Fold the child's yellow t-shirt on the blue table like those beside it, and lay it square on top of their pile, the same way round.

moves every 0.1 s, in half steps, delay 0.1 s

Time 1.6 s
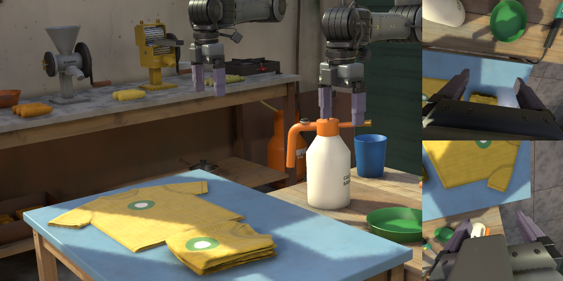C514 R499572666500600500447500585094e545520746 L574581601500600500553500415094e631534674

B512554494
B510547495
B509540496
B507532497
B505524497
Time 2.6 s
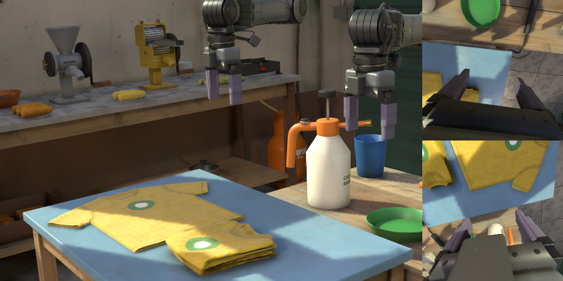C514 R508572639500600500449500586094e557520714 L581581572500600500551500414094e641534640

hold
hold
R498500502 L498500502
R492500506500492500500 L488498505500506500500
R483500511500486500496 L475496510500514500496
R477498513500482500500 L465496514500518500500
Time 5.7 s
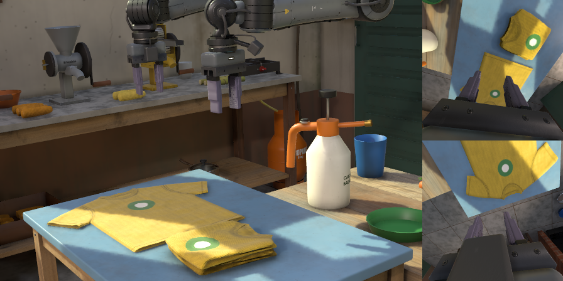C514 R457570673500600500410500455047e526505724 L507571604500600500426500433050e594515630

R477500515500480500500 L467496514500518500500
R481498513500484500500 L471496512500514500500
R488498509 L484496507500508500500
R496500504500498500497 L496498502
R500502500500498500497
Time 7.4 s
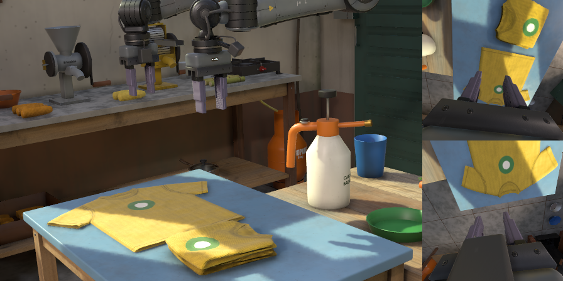C514 R452572676500600500417500444044e521504726 L500573607500600500418500443046e587512629

R500544500e500542502 L500544500e500542500
R500552500e498542502 L500554500e500542498
R500554500e498542502 L500554500e500542498
R498546500e500542502 L500546500e502544500
R498540500e500542502 L500540500e502542500
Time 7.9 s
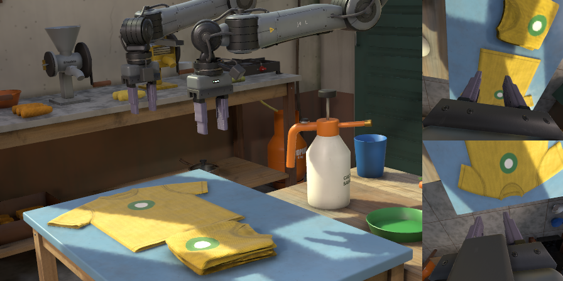C514 R452585676500600500417500444044e521513726 L500585607500600500418500443046e586521629

R500540500e500542502 L500540500e500542500
R502542498e500544502 L500542498e500542500
R500544500e500544502 L500544500e500544500
R500544500e500544502 L500544500e500544500
R500542500e500544502 L500542500e500544500
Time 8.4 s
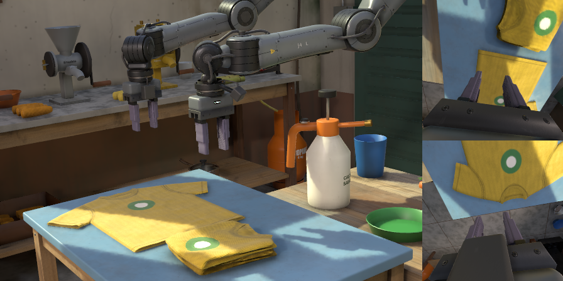C514 R452596676500600500417500444044e521525726 L500596607500600500418500443046e586533629

R500542500e500544502 L500542500e500544500
R500542500e500544502 L500542500e500544500
R500542500e500544502 L500542500e500544500
R500544500e500544500 L500544500e500544500
R500544500e500544500 L500544500e500544500
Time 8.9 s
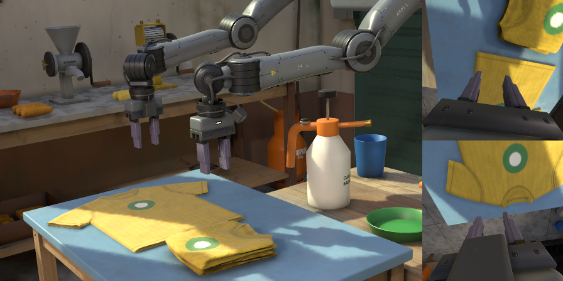C514 R452608676500600500417500444044e521537726 L500608607500600500418500443046e587545629

R500544500e500544502 L500542500e500544500
R500542500e500544502 L500542500e500544500
R500542500e500544502 L500544500e500544500
R500542500e502544500 L500542500e500544500
R500538500e502544500 L500536500e502544502
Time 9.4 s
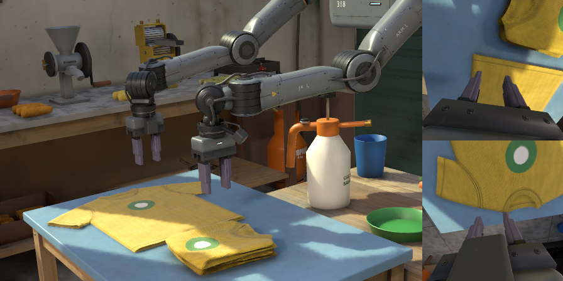C514 R452620676500600500417500444044e521549726 L500620607500600500418500443046e587557629

R500528500e502542500 L500528500e502540502
R500516500e502528500 L500518500e500526500
hold
R498502498
hold
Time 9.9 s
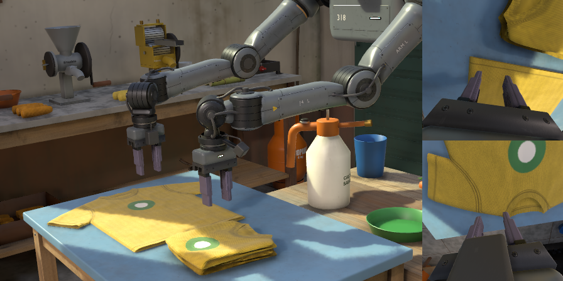C514 R452627676500600500417500444044e521558726 L500627607500600500418500443046e587566629

R500502502
L500502500
R500502500 L500502500
R500508498 L500508500
R500516498 L500516498
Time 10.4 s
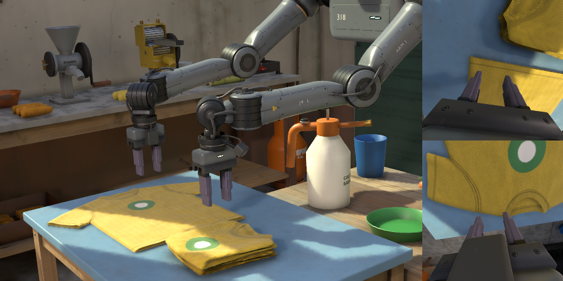C514 R452627676500600500417500444044e521558726 L500627607500600500418500443046e587565629

R502522500 L502522498
R502524500498498502500 L502524498500502502500
R504526498 L502526498
R504528498 L502528498
R502524498 L502524498
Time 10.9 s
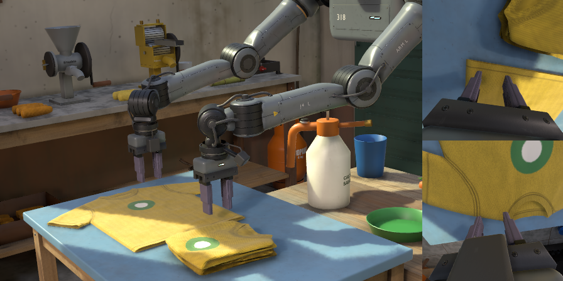C514 R453633676499600500418499443044e521558726 L500633607500600500417500444046e587565628

R500518498 L500518498
R500512500 L500512500
hold
hold
hold
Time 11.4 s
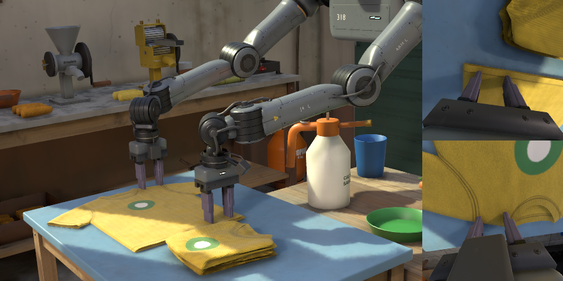C514 R453637675499600499418499443044e521557725 L500637606500600500417500444046e586565628

R500502500
R500504500 L500504500
R500504500 L500508500
R500506500 L500508500
R500506498 L500506500
R500506498 L500508500
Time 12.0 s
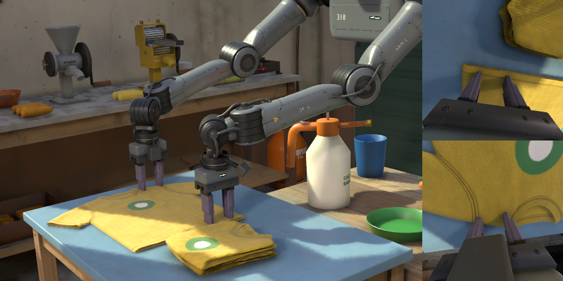C514 R453638675499600499418499443044e520557725 L500638606500600500417500444046e586564627

R500508500 L500508500
R500508502 L500510500
R502506502
R502508502 L502508502502500500497
L502508502502500500496
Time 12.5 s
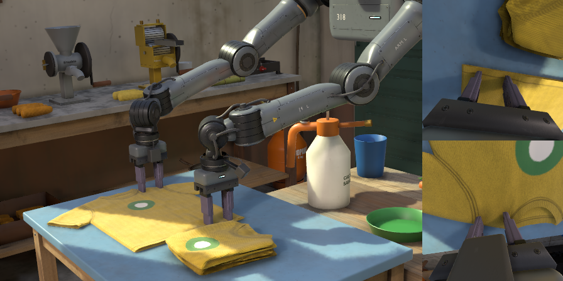C514 R453639675499600499418499443044e520556725 L500639606500600500417500444046e585563627

L502508502500500500490
hold
hold
L504508502500500500509
hold
hold
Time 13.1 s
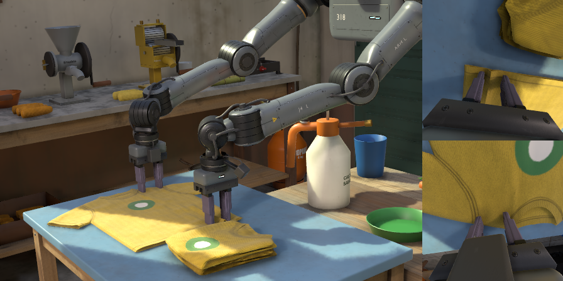C514 R453639675500600499418499443044e520556725 L500639606500600500417500444036e585563627

hold
hold
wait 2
R504508502500500500494 L506508502500500500490
hold
R502506502500500500494
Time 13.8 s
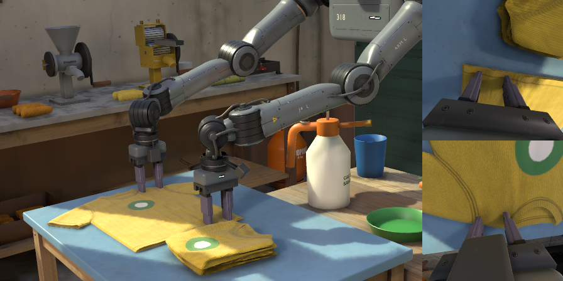C514 R453639675500600499418499443044e520556725 L500639606499600500417499444045e585564627

hold
hold
R504508502 L504510502500500498497
hold
hold
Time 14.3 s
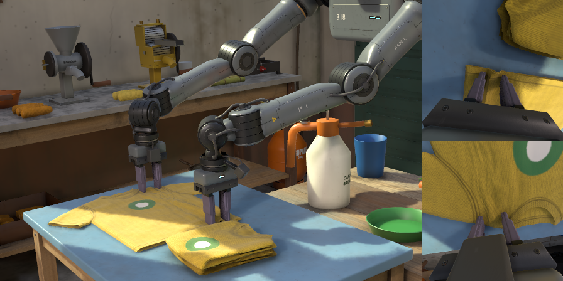C514 R452639675500600499418499443038e520555724 L500639606500600500417500444032e585563627

R504508504500500500494 L506508504502500500496
hold
L504508502500500500500
L504510502
hold
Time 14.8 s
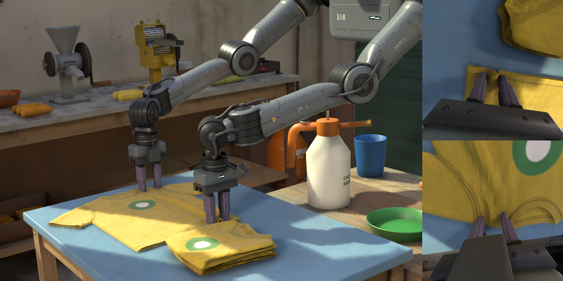C514 R452639675500600499418499443033e520556725 L500639606500600500417500444028e585563627

hold
R504506504502500500495 L506510502500500500496
R504508504
L506508502
hold
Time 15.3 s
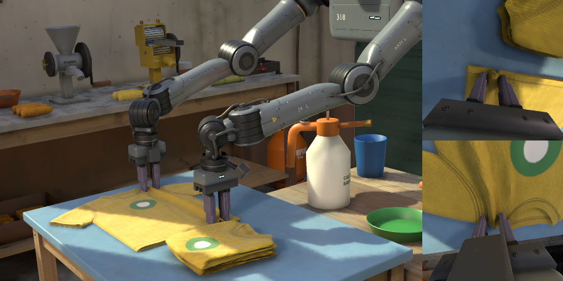C514 R452639675499600500418499443028e520555724 L500639606500600500417500444028e585563627

L504510502
hold
R504508504500500500494 L506510502500498500495
hold
hold
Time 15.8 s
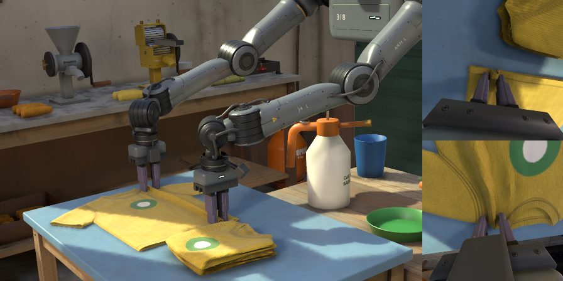C514 R452639675499600499418499443028e520556725 L500639606499600500418499443020e585563627

hold
R506508504502500500494 L506508504502500500495
hold
R506508502500500500494 L504510502500500498496
hold
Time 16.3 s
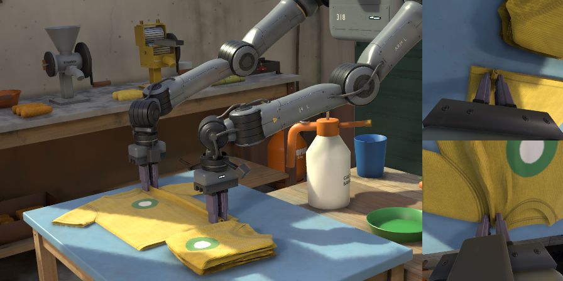C514 R452639675499600500418499443011e520556725 L500639606499600500418500443012e586564627

R504510504500500498495 L506508502500500500494
R504510504500500498495 L506508502500500500494
R506508504 L506510502
R506508504502500500500
hold
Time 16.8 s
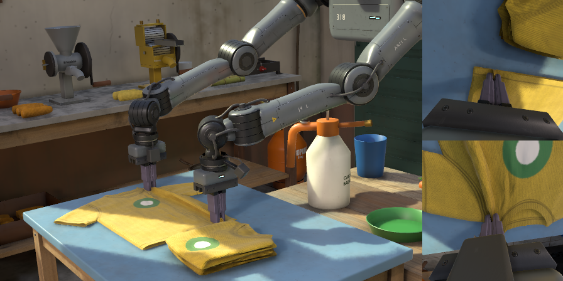C514 R452639675499600499418499443004e520555724 L500639606500600500418500443004e585563627

hold
hold
hold
L506512502
hold
L506510502
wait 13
R506510504
hold
R506508504
hold
hold
hold
hold
hold
hold
hold
hold
hold
R506510504
hold
R506508504
hold
hold
hold
hold
hold
hold
hold
hold
R506510504
hold
R506508504 L506512502
hold
L506510502
hold
hold
hold
hold
hold
R506502504e500496500 L506504502e500494500
R506492504e500484500 L506492502e500484500
R502478504e500472500 L504478502e500472500
R498464500e500464502 L500464500e500464500
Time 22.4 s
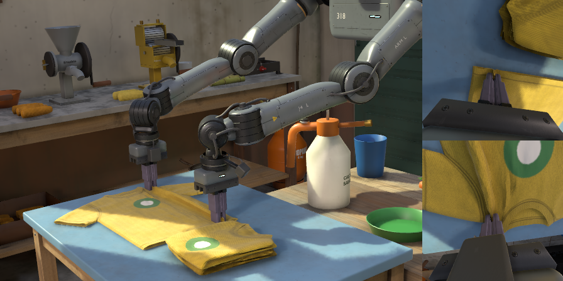C514 R453638675500600500418500443004e520554724 L500638607500600500418500443004e585562627

R498452500e500462502 L498454498e502462500
R500448500e502464504 L500450500e502462502
R502456502e502462502 L502456500e502460500
R502462500e500458500 L500460500e500458500
R500462500e500458500 L500462500e500458500
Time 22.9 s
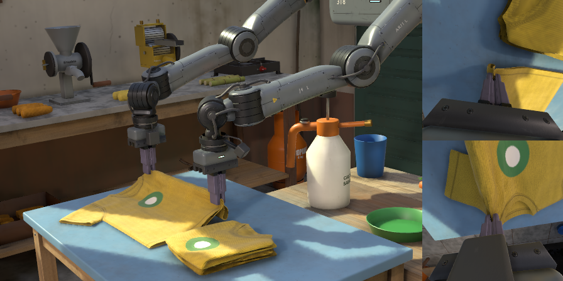C514 R453626675500600500418499443004e520544725 L500626607500600500418500443004e586552627

R500458500e500458500 L500460500e500460500
R500458500e500460502 L500460500e500460500
R500462500e500460500 L500462500e500460500
R500462500e500460500 L500460500e500460500
R500462500e500460500 L500460500e500460500
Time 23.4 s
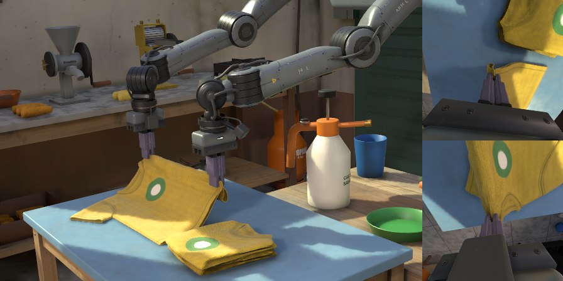C514 R453615675500600500418500443004e520533725 L500615606500600500418500443004e586541627

R500462500e500460500 L500462500e500460500
R500462500e500460500 L500462500e500460500
R500460500e500460502 L500460500e500460500
R500462500e500460502 L500462500e500460500
R500462502e500460502 L500462500e500460500
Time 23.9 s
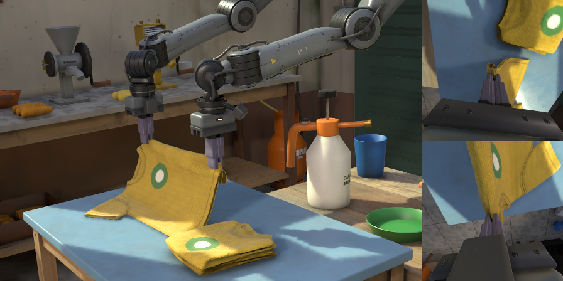C514 R453604675500600500418499443004e520522725 L500604606500600500418500443004e586530627

R500462502e500460500 L500462500e500460500
R500460500e500460500 L500460500e500460500
R500462500e500458500 L500462500e500460498
R500468500e498458498 L500468500e498458498
R500478500e498460496 L500478500e498460498
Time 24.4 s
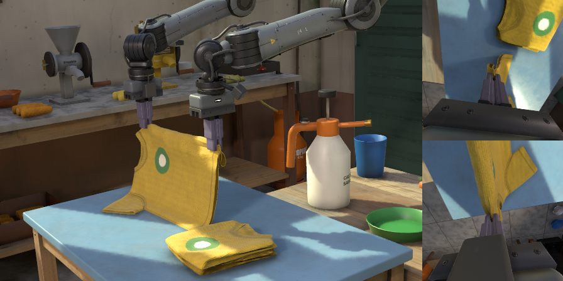C514 R453593675500600500418500443004e520511725 L500593607500600500418500443004e586519627

R500488500e500476498 L500488500e498478500
R500496500 Le500494500
hold
hold
hold
